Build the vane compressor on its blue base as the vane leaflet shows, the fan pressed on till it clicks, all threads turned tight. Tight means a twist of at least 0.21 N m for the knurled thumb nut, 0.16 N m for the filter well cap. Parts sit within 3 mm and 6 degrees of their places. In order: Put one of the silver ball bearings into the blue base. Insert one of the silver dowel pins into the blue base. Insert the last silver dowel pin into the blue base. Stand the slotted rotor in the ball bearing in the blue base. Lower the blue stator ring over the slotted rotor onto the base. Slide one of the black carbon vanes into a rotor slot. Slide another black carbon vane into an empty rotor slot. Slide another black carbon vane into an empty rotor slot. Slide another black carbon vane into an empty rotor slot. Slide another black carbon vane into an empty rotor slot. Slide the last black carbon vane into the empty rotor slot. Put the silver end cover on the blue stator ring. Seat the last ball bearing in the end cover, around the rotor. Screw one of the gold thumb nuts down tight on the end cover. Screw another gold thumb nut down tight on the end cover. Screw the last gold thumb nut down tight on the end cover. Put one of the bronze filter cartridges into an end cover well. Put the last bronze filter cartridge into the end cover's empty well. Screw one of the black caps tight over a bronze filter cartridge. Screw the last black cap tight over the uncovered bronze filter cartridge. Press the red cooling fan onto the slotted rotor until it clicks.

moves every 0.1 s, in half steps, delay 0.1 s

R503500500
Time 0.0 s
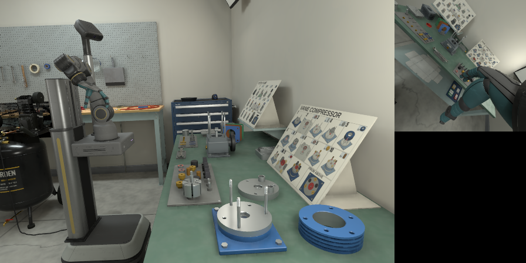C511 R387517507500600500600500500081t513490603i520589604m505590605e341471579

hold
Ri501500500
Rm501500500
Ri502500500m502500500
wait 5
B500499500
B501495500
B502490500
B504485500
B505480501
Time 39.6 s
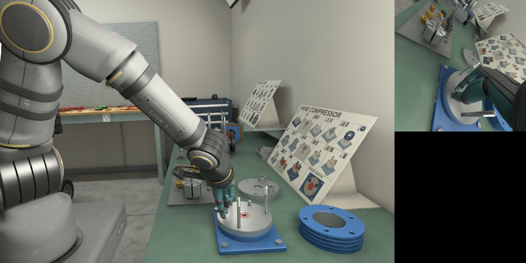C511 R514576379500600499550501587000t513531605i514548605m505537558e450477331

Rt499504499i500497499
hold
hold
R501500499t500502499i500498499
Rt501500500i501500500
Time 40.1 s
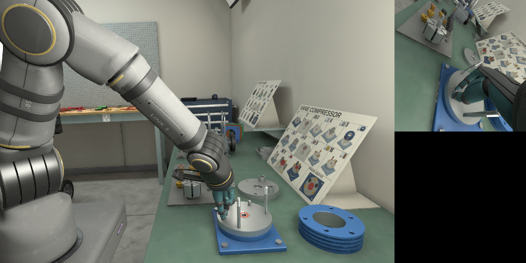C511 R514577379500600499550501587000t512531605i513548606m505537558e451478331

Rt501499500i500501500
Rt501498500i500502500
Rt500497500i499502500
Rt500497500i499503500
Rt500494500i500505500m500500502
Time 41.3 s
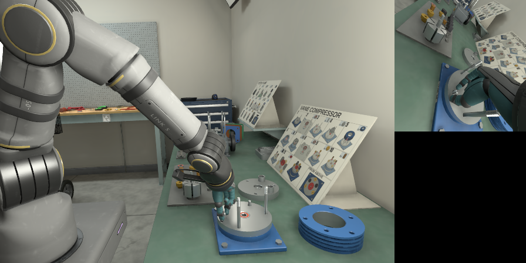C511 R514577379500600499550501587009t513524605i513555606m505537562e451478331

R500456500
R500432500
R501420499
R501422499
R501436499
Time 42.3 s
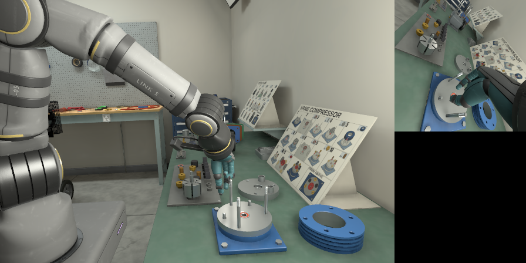C511 R514560379500600499550501586009t513524605i513555606m505537562e439471339

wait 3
R501500501
hold
hold
R501500499
hold
hold
Rt500499500i500502500m500500501
Rt500492501i500510502m499501510
Rt499479501i502521501m498509527
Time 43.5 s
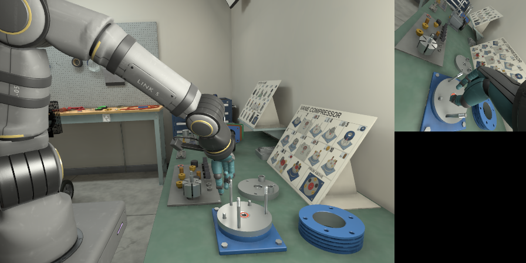C511 R514560379500600499550501586009t513524605i513556606m505536563e440471339

Rt500470499i505528499m498533539
Rt500472498i505524498m499550533
Ri505516497m501541517
Rm502527503
hold
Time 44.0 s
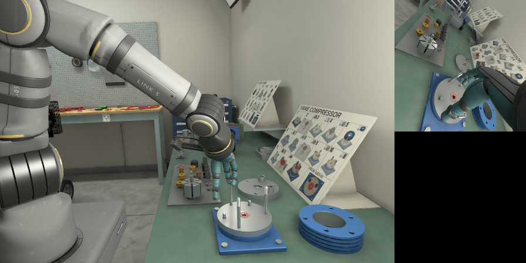C511 R514560379500600499550501587081t513491604i519587605m504582605e440471339

Ri501501500m501506500
hold
hold
R507478510500496500500
R513460527500494500500t500507501i500497501m500497500
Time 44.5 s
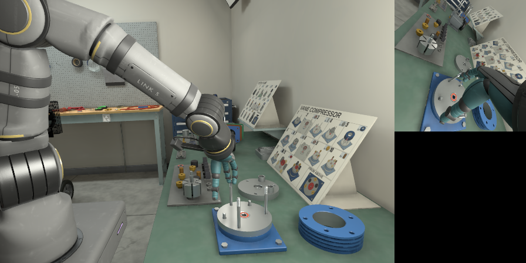C511 R514560379500600499550501586081t513490603i520589604m505590605e440471339

R524458562500484500500i500495501m500495500
R526474594503476500500m500495500
R506490616503466500500i500495500m500495500
R475496622503460500500t500504501i500499501m500498501
R438498618501458499500t500499500i500498500m500498500
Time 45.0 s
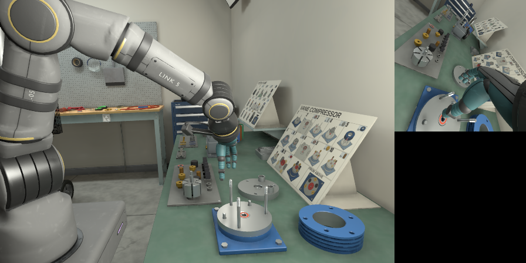C511 R517554395499600499536501593074t513497604i520583605m505584605e446473339

R416500608501458499500t500499500i500499500
R405508600501458499500i500500499
R406518593501458501500i500501499
R418542577501464501500
R438564560501472501500
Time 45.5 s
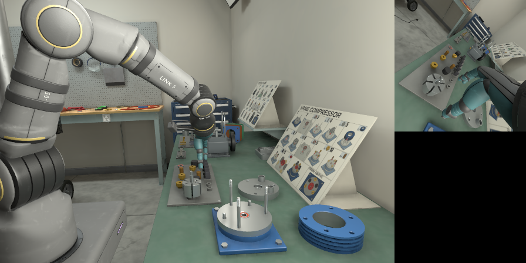C511 R502555415500600499510501600072t513496605i520580607m505583605e448474343

R460576536
R479572519501492501500
R492550506
hold
hold
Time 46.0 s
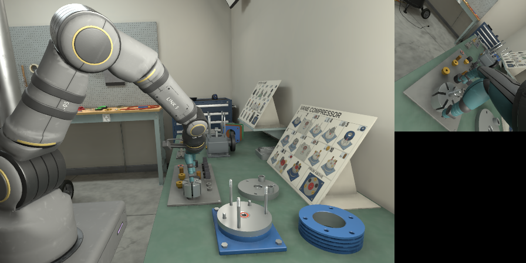C511 R493569423500600500497500600072t513496604i519579607m505583605e458479345

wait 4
R501498499
hold
hold
R500508497
R500520497499500499500
R500528497
R500530497
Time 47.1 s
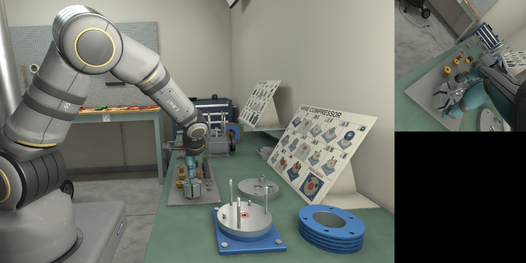C511 R493571423500600500497500600072t513496604i519579607m505583605e459480345

R501528499
R501526499
R500518500
hold
R500504497i501503498
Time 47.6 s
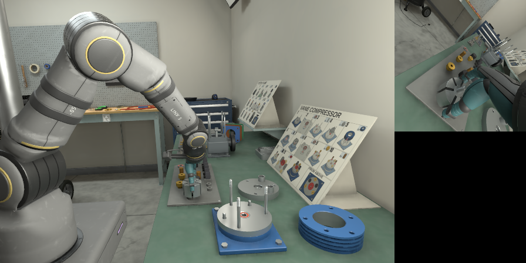C511 R493576423500600499497501600072t513496604i519579607m505583605e462482345

Ri501504498
Rt500503500i501509498m500497500
Rt500505500i500508498m500495500
Rt500505500i500506498m500495500
Rt500505500m500495500
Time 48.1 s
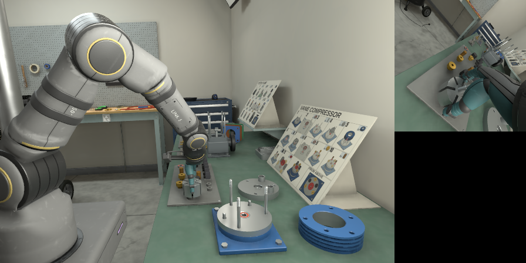C511 R493577423500600499497501600071t513499605i520584606m505580605e462483345

Rt500505500m500495500
Rt500505500m500495500
Rt500505500m500495500
Rt500505500i500495501m500497500
Rt501519499i499488503m500491499
Rt502531495i499482503m500485497
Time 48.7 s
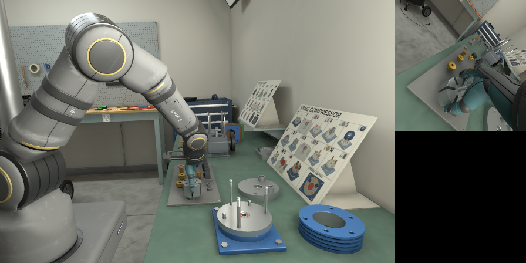C511 R493577423500600499497501600063t513505605i520585605m505575605e462483345

Rt502535493i499483502m500483497
Ri499487500m500480496
Rt501534492
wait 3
R500474500
R500446500
